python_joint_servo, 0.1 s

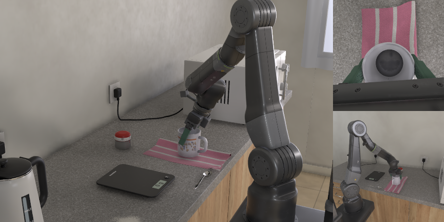R joints 30 24 103 22 33 -47, 442 -240 74, 40 0 -91, 0 -100 0, 85. Torso joints 477. Camera -204 1294 730, 41 -86 -32, -90 -44 1
arm.servo_j([0.526, 0.427, 1.806, 0.382, 0.575, -0.814])
arm.gripper.move(0.085)
torso.move(0.477)

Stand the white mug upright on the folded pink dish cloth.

arm.servo_j([0.528, 0.444, 1.811, 0.396, 0.556, -0.832])
arm.gripper.move(0.106)
